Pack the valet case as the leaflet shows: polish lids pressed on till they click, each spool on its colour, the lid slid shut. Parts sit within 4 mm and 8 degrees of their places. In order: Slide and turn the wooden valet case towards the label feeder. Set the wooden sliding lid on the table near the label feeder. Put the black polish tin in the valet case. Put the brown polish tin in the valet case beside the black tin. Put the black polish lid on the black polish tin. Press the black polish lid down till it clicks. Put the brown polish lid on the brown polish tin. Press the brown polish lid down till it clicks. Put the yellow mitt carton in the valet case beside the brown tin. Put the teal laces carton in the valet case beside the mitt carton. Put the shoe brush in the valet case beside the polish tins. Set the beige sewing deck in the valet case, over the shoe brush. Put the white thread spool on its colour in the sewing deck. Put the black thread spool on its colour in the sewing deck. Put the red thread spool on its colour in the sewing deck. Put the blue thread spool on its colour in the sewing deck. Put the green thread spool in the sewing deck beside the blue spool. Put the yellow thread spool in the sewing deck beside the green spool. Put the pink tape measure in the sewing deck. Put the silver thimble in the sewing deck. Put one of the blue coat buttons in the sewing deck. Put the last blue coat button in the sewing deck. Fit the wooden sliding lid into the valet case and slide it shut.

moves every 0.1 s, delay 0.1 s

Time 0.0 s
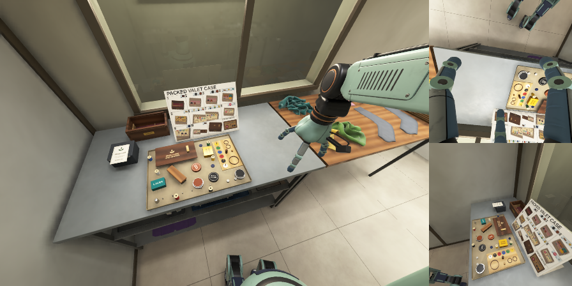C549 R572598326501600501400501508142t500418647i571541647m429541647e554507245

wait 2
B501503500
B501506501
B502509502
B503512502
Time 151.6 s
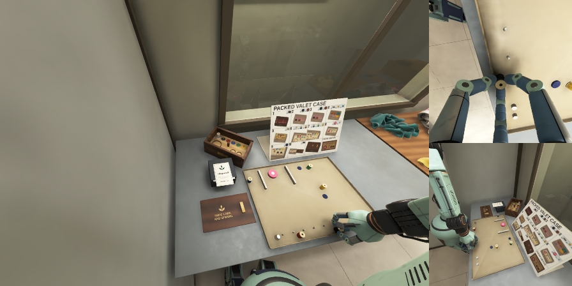C549 R621656277500600509548493587016t500484647i515508647m487508648e584517256

Rt500508495i487493493m512492492
R500498500i489494494
R500486500
R499471501m511494494
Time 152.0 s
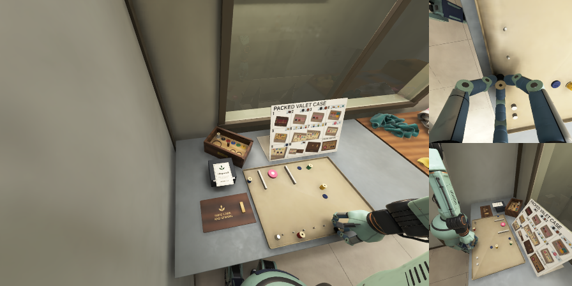C549 R621655277500600509548493587014t500484646i514507646m488507647e584516256

R495459505
R490454510
R479464521
R469478533500501501500
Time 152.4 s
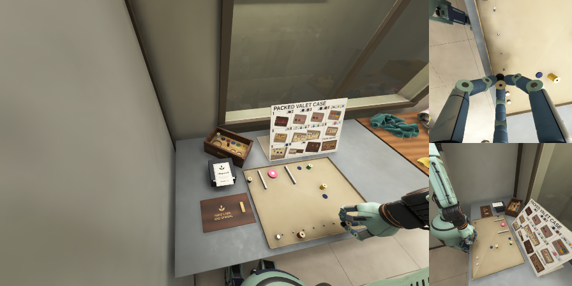C549 R619639279500600509548492587014t500484646i514507646m489507646e570510248

R464490539
R463497540
R462500540500500501500
R462501540
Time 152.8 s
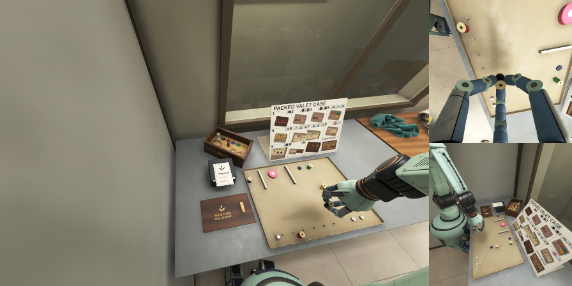C549 R604633295500600509549493587014t500484646i514507646m489507646e562508247

R461501541
R461501541
R461500541500501501500
R462500540
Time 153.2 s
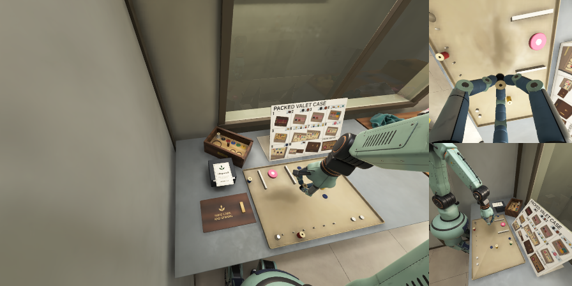C549 R587633312500600508549493587014t500484646i514507646m489507646e560509252

R461501540
R460501541
R461501540
R462501541
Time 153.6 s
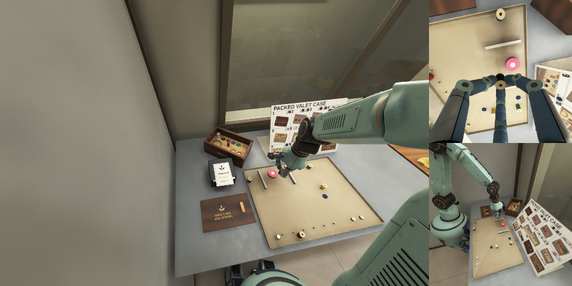C549 R570632330500600508550493586014t500484646i514507646m489507646e557513261

R462501541501500500500
R461501541501501500500
R461501540
R461500540
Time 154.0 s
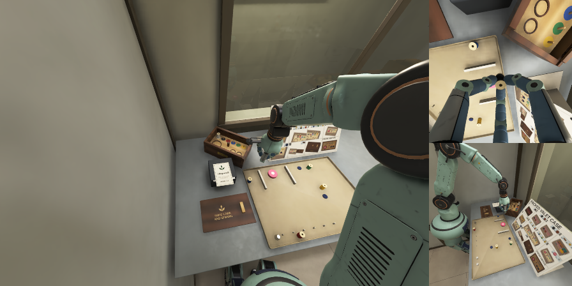C549 R553632348501600508551493586014t500484646i514507646m489507646e553518273

R462500540
R462500540
R462501540
R462501540
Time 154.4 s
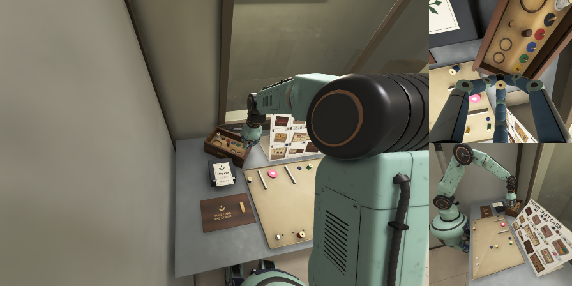C549 R536632365500600508551493586014t500484646i514507646m489507646e547528285

R463500539501501501500
R463500539
R466502535i489496495m510493494
R472504529
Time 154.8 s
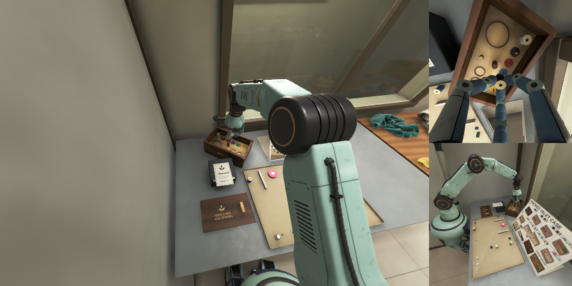C549 R520632383500600508552493585014t500484646i514507646m489507646e538542297

R483508518
R493511508
R498507503
hold
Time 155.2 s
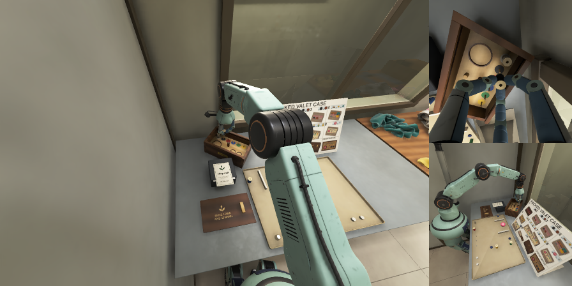C549 R511635391500600509552493585014t500484646i514508646m488507646e534554304

hold
hold
hold
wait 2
R501506501498498500500
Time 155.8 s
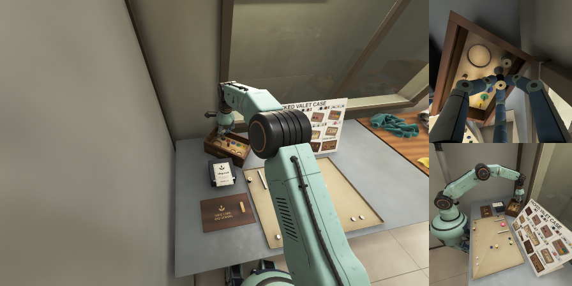C549 R511636391500600509552492585014t500484646i514508646m488507646e534554304

R501511501496496500500
R501514501497496500500
R501513500
R500512500i490494495
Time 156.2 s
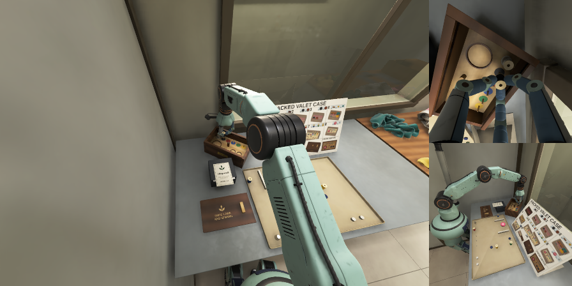C549 R511640391499600505549496587014t500484646i514508646m488507646e534558306

R500511500
R500507500
hold
R501501500
